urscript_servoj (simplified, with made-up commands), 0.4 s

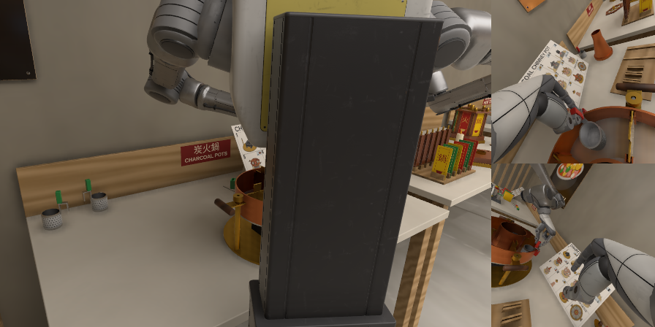R joints 34 84 -60 90 -18 52 75, 546 -355 322, 12 41 -90, 24 87 43, 21, tips 14 25 134, 16 78 136, 7 47 80, -11 43 72. L joints 64 27 -96 125 20 -88 105, 472 -61 215, 0 -2 -100, -97 25 0, 0, tips 17 -40 133, 19 -63 135, 7 -49 68, -12 -46 60. Torso joints 862. Base. Camera -595 183 577, 94 -9 -34, -9 -100 3
right: servoj([0.5862, 1.4575, -1.0391, 1.5790, -0.3194, 0.9134, 1.3053])
right: rq_move(203)
right: set_thumb([0.014, 0.025, 0.134])
right: set_index([0.016, 0.078, 0.136])
right: set_middle([0.007, 0.047, 0.080])
right: set_ring([-0.011, 0.043, 0.072])
left: servoj([1.1233, 0.4781, -1.6676, 2.1780, 0.3408, -1.5284, 1.8260])
left: rq_move(255)
left: set_thumb([0.017, -0.040, 0.133])
left: set_index([0.019, -0.063, 0.135])
left: set_middle([0.007, -0.049, 0.068])
left: set_ring([-0.012, -0.046, 0.060])
set_torso([0.862])
set_base([0.000, 0.000, 0.0000])

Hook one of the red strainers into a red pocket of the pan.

right: rq_move(204)
right: set_index([0.017, 0.077, 0.135])
right: set_middle([0.006, 0.048, 0.080])
right: set_ring([-0.010, 0.043, 0.071])
left: servoj([1.1181, 0.4771, -1.6711, 2.1744, 0.3348, -1.5251, 1.8261])
left: rq_move(249)
left: set_thumb([0.017, -0.039, 0.133])
left: set_index([0.018, -0.065, 0.135])
left: set_ring([-0.011, -0.046, 0.060])
set_base([0.000, 0.000, -0.0004])
